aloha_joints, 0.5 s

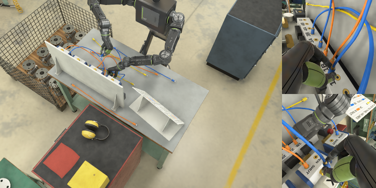R joints 108 36 -95 93 89 -58 -51, 588 -107 1127, 66 -24 -71, -3 94 -34, 3, tips 14 35 124, 16 60 126, 7 45 62, -10 43 56, -22 42 51. L joints 74 16 -91 74 59 -36 -40, 623 -30 891, 66 11 -74, 3 99 17, 2, tips 15 -35 125, 16 -60 126, 7 -45 62, -10 -43 56, -22 -42 51. Torso joints 444. Base. Camera 1390 687 2550, -42 -23 -88, -54 84 3
[1.297, 0.278, -1.594, 1.283, 1.037, -0.633, -0.704, 0.02, 0.015, -0.035, 0.125, 0.016, -0.060, 0.126, 0.007, -0.045, 0.062, -0.010, -0.043, 0.056, -0.022, -0.042, 0.051, 1.882, 0.628, -1.655, 1.629, 1.555, -1.016, -0.893, 0.03, 0.014, 0.035, 0.124, 0.016, 0.060, 0.126, 0.007, 0.045, 0.062, -0.010, 0.043, 0.056, -0.022, 0.042, 0.051, 0.444, 0.000, 0.000, 0.000]

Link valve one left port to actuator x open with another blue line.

[1.258, 0.256, -1.606, 1.190, 1.076, -0.570, -0.796, 0.00, 0.016, -0.048, 0.121, 0.018, -0.047, 0.122, 0.007, -0.045, 0.063, -0.011, -0.043, 0.056, -0.021, -0.041, 0.051, 1.882, 0.628, -1.654, 1.628, 1.556, -1.016, -0.893, 0.01, 0.016, 0.045, 0.121, 0.017, 0.051, 0.123, 0.006, 0.045, 0.062, -0.010, 0.042, 0.056, -0.022, 0.042, 0.051, 0.444, 0.000, 0.000, 0.000]
